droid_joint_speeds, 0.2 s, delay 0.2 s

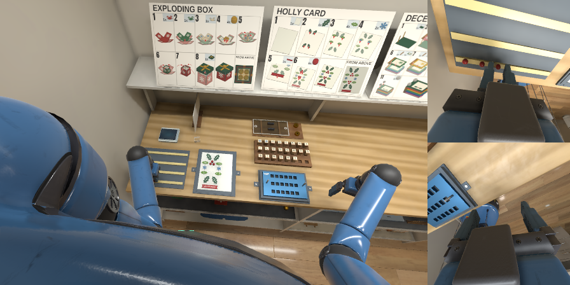R joints 19 18 79 0 -97 -19, 521 -367 117, 0 0 -100, 0 -100 0, 94. L joints 42 -6 94 0 -88 -25, 312 426 34, 0 0 -100, 31 -95 0, 23. Torso joints 814. Base. Head 23 58. Camera 94 27 919, 49 21 -85, 39 -92 0

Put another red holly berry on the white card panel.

[0.00, 0.00, 0.00, 0.00, 0.00, 0.00, 0.00, 0.00, 0.01, -0.04, 0.00, 0.03, 0.00, 0.75, 0.000, 0.000, 0.000, 0.00, 0.00, 0.00]
